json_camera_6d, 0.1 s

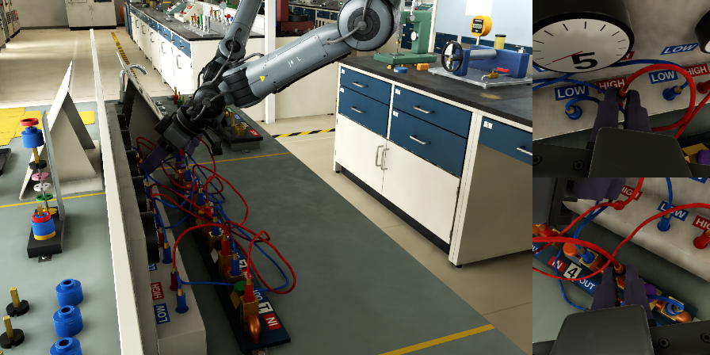R -196 -70 1176, -36 89 -28, -86 -20 47, 11. L -262 -28 1074, -70 65 28, 1 -38 92, 11. Base. Camera 493, 0 -92 -39
{"right": {"position": [-0.196, -0.070, 1.176], "rotation": [-0.362, -0.415, -0.835, -0.859, -0.199, 0.472], "gripper": 0.011}, "left": {"position": [-0.262, -0.028, 1.074], "rotation": [-0.710, -0.655, -0.259, 0.015, -0.382, 0.924], "gripper": 0.011}, "base": [0.000, 0.000, 0.000]}

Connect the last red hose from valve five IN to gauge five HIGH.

{"right": {"position": [-0.196, -0.062, 1.178], "rotation": [-0.363, -0.413, -0.836, -0.859, -0.201, 0.472], "gripper": 0.000}, "left": {"position": [-0.260, -0.020, 1.075], "rotation": [-0.711, -0.654, -0.258, 0.015, -0.381, 0.924], "gripper": 0.000}, "base": [0.000, 0.000, 0.000]}
